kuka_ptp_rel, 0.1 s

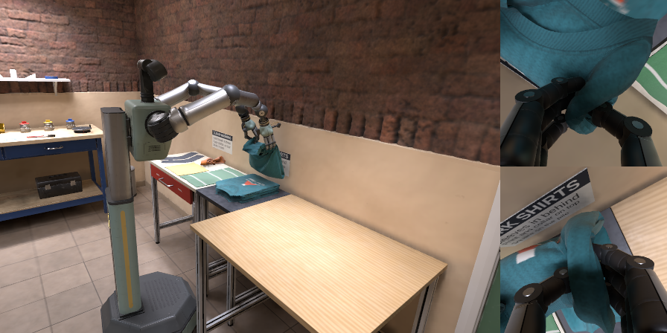R joints 117 4 -128 61 -55 25 -103, 750 -57 307, 35 8 -93, -20 -97 -16, 5, tips 0 -8 142, 23 9 145, 0 14 147, -23 9 145. L joints 117 15 -119 74 -61 11 103, 731 104 309, 41 -3 -91, -61 74 -30, 4, tips 0 6 142, 23 -8 145, 0 -16 147, -23 -7 145. Torso joints 791. Base. Camera -232 -1592 737, 46 83 -30, 88 -47 4

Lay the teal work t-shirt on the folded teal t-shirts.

R: PTP_REL {A1 -0.46, A2 0.05, A3 -0.01, A4 0.15, A5 0.29, A6 -0.48, A7 0.15}
R: GRIP(0.0)
L: PTP_REL {A1 -0.51, A2 0.08, A3 0.00, A4 0.18, A5 0.27, A6 -0.52, A7 0.11}
L: GRIP(0.0)
